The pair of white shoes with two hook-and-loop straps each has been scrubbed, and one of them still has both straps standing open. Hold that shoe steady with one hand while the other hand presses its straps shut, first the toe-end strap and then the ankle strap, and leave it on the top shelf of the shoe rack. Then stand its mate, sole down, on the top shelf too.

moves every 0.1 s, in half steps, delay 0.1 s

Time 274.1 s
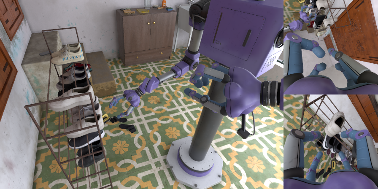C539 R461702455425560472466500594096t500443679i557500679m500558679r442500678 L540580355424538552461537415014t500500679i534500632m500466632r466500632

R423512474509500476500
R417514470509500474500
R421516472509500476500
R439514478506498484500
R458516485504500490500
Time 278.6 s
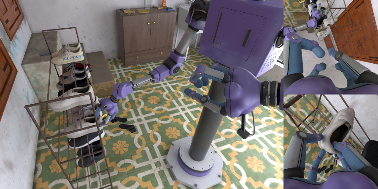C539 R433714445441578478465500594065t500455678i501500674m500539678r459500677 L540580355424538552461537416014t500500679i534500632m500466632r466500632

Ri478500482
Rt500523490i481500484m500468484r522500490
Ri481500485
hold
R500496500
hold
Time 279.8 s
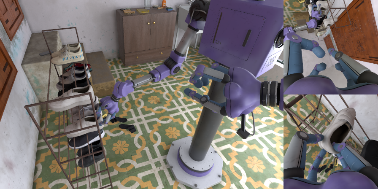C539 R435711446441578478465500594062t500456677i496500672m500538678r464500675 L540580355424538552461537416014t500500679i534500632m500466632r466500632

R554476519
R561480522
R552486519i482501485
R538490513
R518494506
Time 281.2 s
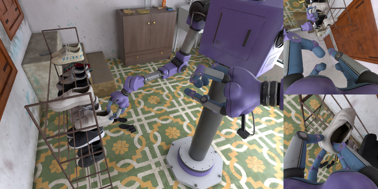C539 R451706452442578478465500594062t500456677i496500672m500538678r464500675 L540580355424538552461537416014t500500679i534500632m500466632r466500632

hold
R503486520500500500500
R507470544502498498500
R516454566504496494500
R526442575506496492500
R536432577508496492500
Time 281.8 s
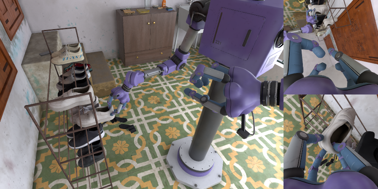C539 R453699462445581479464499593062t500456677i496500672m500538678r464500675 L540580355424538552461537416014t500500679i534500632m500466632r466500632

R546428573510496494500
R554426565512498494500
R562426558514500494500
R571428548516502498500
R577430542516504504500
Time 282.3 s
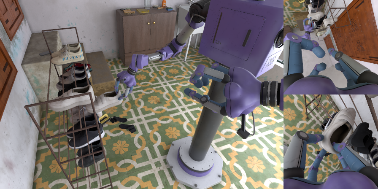C539 R468680480450586487462492592062t500456677i496500672m500538678r464500675 L540580355424538552461537416014t500500679i534500632m500466632r466500632

R577426538516504510500
R571420534518506514500
R547412531516508518500
R513406528513508524500i484501487m500469485r523499489
R464418517509508524500
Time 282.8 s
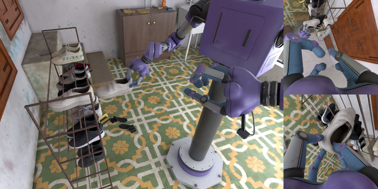C539 R484659489440580501468475591062t500456677i496500672m500538678r464500675 L540580354424538552461537416014t500500679i534500632m500466632r466500632

R424436504504508518500
R400456495498506512500
R392472491496502506500
R390486487492498500500
R388494483488496496500
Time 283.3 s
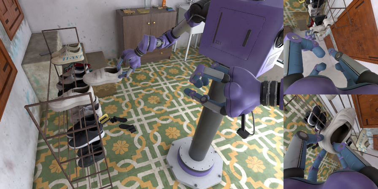C539 R461646489433574504475472592062t500456677i496500672m500538678r464500675 L540580355424538552461537415014t500500679i534500632m500466632r466500632

R388496483484494492500
R389496479480492491500
R389494479476492491500
R393496481476492493500
R409508480482494496500
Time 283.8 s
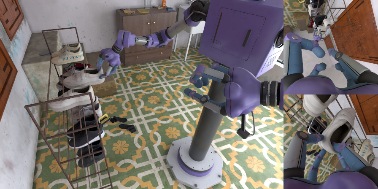C539 R432645483441580488468490594062t500456677i496500672m500538678r464500675 L540580355424538552461537415014t500500679i534500632m500466632r466500632

R429526480488498500500
R452536483
R470538489498500504500
R486534494
R496528498r523498488
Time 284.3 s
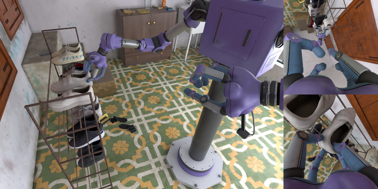C539 R417653479443580481466498594062t500456677i496500672m500538678r464500675 L540580355424538552461537415014t500500679i534500632m500466632r466500632

R500516500
hold
hold
hold
R500500500t500517493i488501491m500476489r518499491
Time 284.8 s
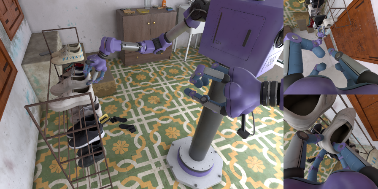C539 R417655479442579481466498594062t500456677i496500672m500538678r464499675 L540580355424538552461537416014t500500679i534500632m500466632r466500632

Rt500506498i496500497m500492497r506499497
Rt500499500i501500500m500501500r499500500
Rt500497500i503500500m500503500r497500500
Rt500495500i505500500m501504500r495500501
Rt500491500i529500505m501507500r488500502
Rt500494501i541500506m501507501r491500503
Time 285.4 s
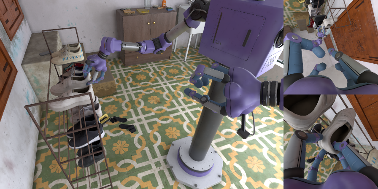C539 R417655479442579481466498594074t500450678i505500673m500543678r459499676 L540580355424538552461537416014t500500679i534500632m500466632r466500632

Rt500500501i540500505m500504501r496501502
R502498502t500498501i532500503m500507501r494501502
R512488504t500486500i531500501m500517500r483500501
R526478507t500482500i528500500m500522500r478500500
R536468511r482500500
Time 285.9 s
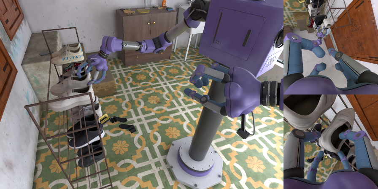C539 R420653480441579481466497594105t500436679i560500679m500561679r440500679 L540580355424538552461537416014t500500679i534500632m500466632r466500632

R544466509i510500500
R554464501
R564464490
R574464480
R579466474
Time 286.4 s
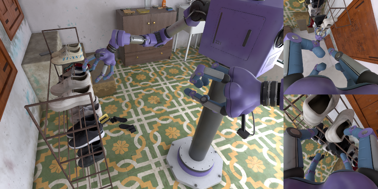C539 R435643479441579481466497594120t500430679i570500679m500570679r431500679 L540580355424538552461537416014t500500679i534500632m500466632r466500632

R581466472
R577468474
R563474478
R546482483
R524492491
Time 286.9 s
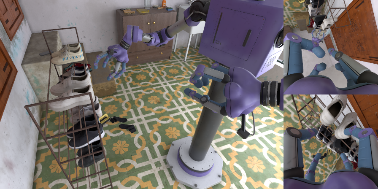C539 R453636473441579481466497594120t500430679i570500679m500570679r430500679 L540580355424538552461537416014t500500679i534500632m500466632r466500632

hold
R500500500
hold
hold
hold
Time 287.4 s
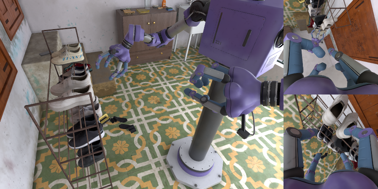C539 R454636472442579481466498594120t500430679i570500679m500570679r430500679 L540580355424538552461537416014t500500679i534500632m500466632r466500632

hold
hold
hold
hold
hold
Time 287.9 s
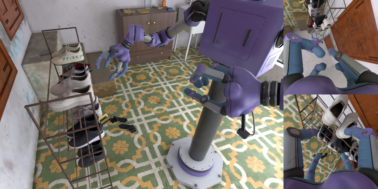C539 R454636472442579481466498594120t500430679i570500679m500570679r430500679 L540580355424538552461537416014t500500679i534500632m500466632r466500632

hold
hold
hold
hold
hold
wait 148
done
